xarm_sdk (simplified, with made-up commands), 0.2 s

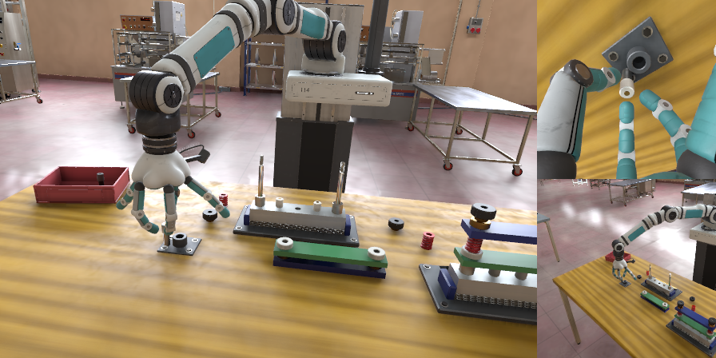R 715 -319 56, 0 0 -100, 100 -5 0, 31, tips 0 -24 147, 112 -36 129, 14 19 147, -13 19 146, -108 -35 133. Camera 1343 -81 411, -93 -6 -37, -8 100 4
arm.set_servo_cartesian([714.8, -319.1, 56.5, -179.9, 0.1, 87.1])
arm.set_gripper_position(166)
arm.move_thumb(0.0, -23.6, 146.7)
arm.move_index(112.3, -36.3, 129.0)
arm.move_middle(14.0, 19.1, 146.7)
arm.move_ring(-13.4, 18.9, 146.2)
arm.move_little(-108.3, -34.9, 133.4)

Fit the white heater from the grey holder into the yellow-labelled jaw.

arm.set_servo_cartesian([714.5, -318.8, 56.1, -179.8, 0.2, 87.1])
arm.set_gripper_position(163)
arm.move_thumb(0.0, -22.5, 146.7)
arm.move_index(112.1, -36.3, 129.4)
arm.move_middle(13.5, 18.1, 146.7)
arm.move_ring(-13.6, 18.6, 146.0)
arm.move_little(-112.6, -36.4, 129.6)
